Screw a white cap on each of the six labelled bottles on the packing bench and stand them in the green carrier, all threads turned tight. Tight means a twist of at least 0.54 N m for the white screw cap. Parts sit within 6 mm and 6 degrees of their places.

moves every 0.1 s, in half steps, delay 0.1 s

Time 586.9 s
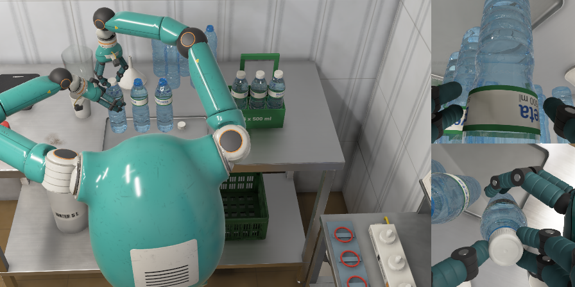C546 R421792608500600498414499449020t500481644i512519646m488518645e489733579 L418812608558570543440500580073t500545645i512455646m488456646e332775530

R500498500 L456476469
R500496509500494500500 L449474465
R502492522502484501500 L449474465
R502484538502472501500 L459478471
R504476550502464501500 L475484479
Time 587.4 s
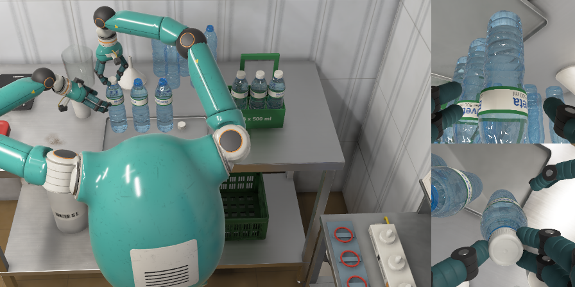C546 R421792610500600498417499445020t500481644i512519646m488517645e489734580 L406806600558569543440500580073t500545645i512455646m488456646e327770516

R509470558502456501500 L487492491
R516470561504448500500 L495498497
R533474552504442500500
R549480540502440501500
R565482527502442501500
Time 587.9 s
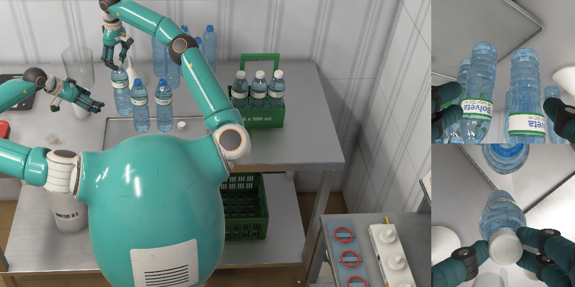C546 R425785625500600500449500414020t500481644i512519646m488517645e484740581 L402803597558569543440500580073t500545645i512455646m488456646e326768511

R576488512503444499500
R587490504501442498500t500535480i500468484m500471485
R598490504500434500500
R605488505500430500500
R607488504500428500500
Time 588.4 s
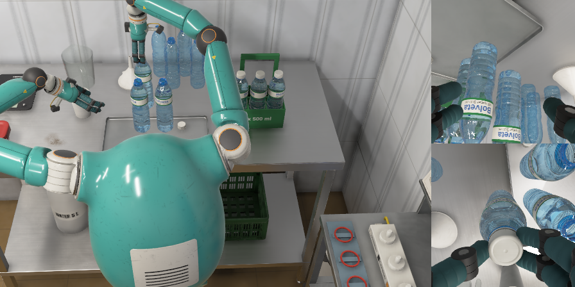C546 R447782629500600500503500400020t500481644i512519646m488517645e507735586 L402803597558569543440500580073t500545645i512455646m488456646e326768511

R608486507500428500500
R607482509500426500500
R604474514500426500500
R602468517500426500500
R599462523501426498500e551500487
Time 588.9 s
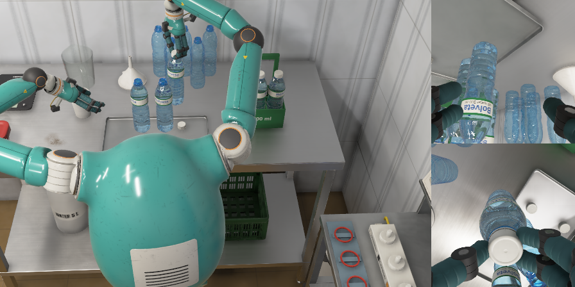C546 R476778632499600500566501425020t500481644i512519646m488517645e533736586 L402803597558569543440500580073t500545645i512455646m488456646e326768511

R596456528501426498500e537498486
R594454529501428498500e527496488
R594454529500430500500e520492488
R598462524500442500500e523488483
R602474517501458498500e531494481
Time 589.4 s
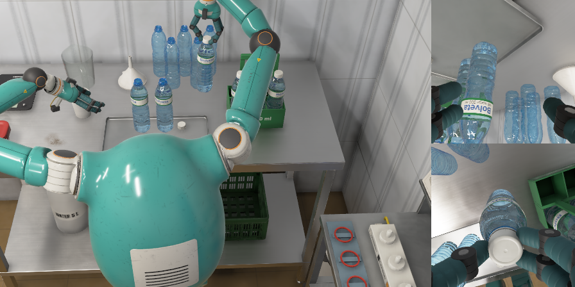C546 R503767639500600500599500483020t500481644i512519646m488517645e544736583 L402804597558569543440500580073t500545645i512455646m488456646e326768511

R607484509503478499500e543500480
R607496504500492500500e546506479
R608500502
R606500501
R605498500
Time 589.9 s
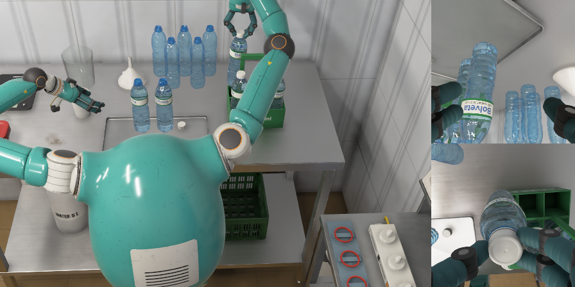C546 R532765642499600499600501503020t500481644i512519646m488517645e555736578 L402804597558569543440501580073t500545645i512455646m488456646e326768511

R603500499501500498500
R592500498
R575502496
R554502493
R536500492
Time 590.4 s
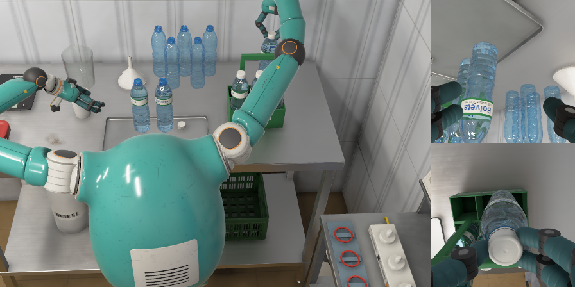C546 R558765642500600500600500503020t500481644i512519646m488517645e562738574 L402803597558569543440500580073t500545645i512455646m488456646e326768511

R519498494
hold
R500498500
hold
hold
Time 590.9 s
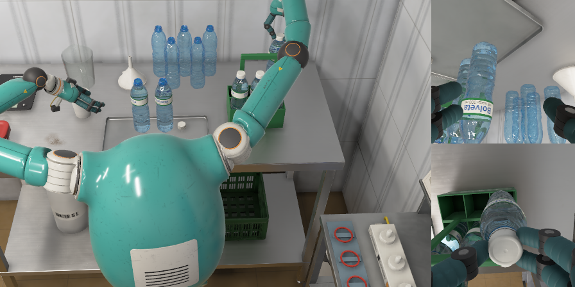C546 R563766641500600500600500503020t500481644i512519646m488517645e564739573 L402803597558569543440500580073t500545645i512455646m488456646e326768511

hold
hold
hold
R498496499
hold
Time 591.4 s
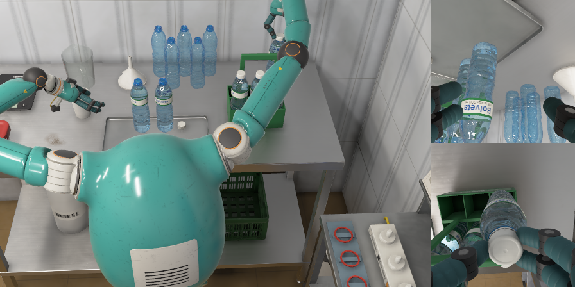C546 R563766641500600500600500503020t500481644i512519646m488517645e564739573 L402803597558569543440500580073t500545645i512455646m488456646e326768511

hold
R499496497
R498500495498500499500
R498502492497500496500
R498504492497500496500t500534481m500470484
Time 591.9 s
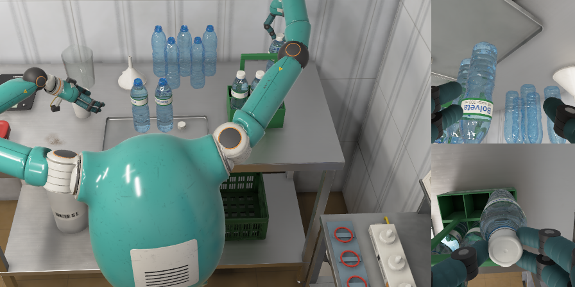C546 R563766641500600499600500503020t500481644i512519646m488517645e564739573 L402803597558569543440500580073t500545645i512455646m488456646e326768511

R499504493
R498504495498500499500
R499506497
R498506499
R498506499
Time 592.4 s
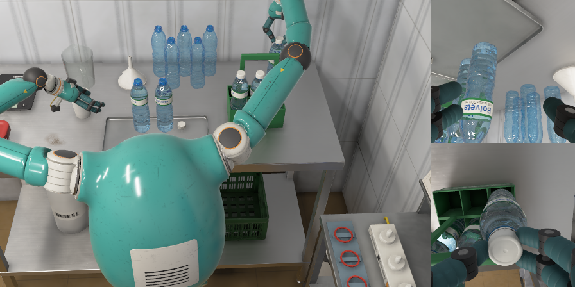C546 R563769639503600497600498503020t500481644i512519646m488517645e566740572 L402803597558569543440500580073t500545645i512455646m488456646e326768511

R499506497
R501506498
R500506500
R498506499
hold
